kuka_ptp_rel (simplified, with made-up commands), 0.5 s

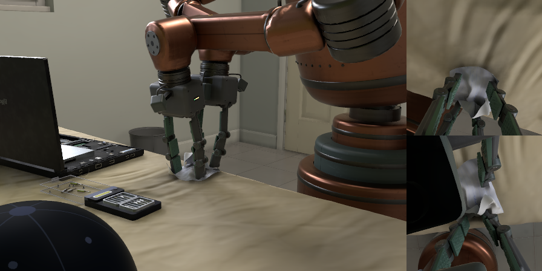R joints 79 24 -96 110 54 -71 71, 469 87 545, 9 9 -99, 64 -77 0, 42. L joints 50 45 -58 109 67 -86 -74, 525 132 545, -15 -14 -98, 64 -77 1, 52. Torso joints 219. Camera 713 1048 815, -23 -95 -22, -97 24 0

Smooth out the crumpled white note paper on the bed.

R: PTP_REL {A1 -0.25, A2 0.18, A3 0.02, A4 0.34, A5 -0.35, A6 -0.16, A7 0.61}
R: GRIP(59.9)
